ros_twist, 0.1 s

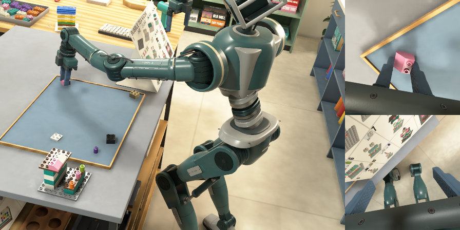R 411 -67 249, 0 0 -100, 0 -100 0, 110. L 613 400 25, 2 13 -99, -98 21 1, 31. Base. Camera -687 1328 979, 49 -66 -57, -74 -66 13

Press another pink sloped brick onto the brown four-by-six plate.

right_twist: {linear: {x: 0.000, y: 0.000, z: 0.000}, angular: {x: 0.00, y: 0.00, z: 0.00}}
right_gripper: {position: 0.110}
left_twist: {linear: {x: 0.000, y: 0.000, z: 0.000}, angular: {x: 0.00, y: 0.00, z: 0.00}}
left_gripper: {position: 0.019}
cmd_vel: {linear: {x: 0.000, y: 0.000}, angular: {z: 0.00}}
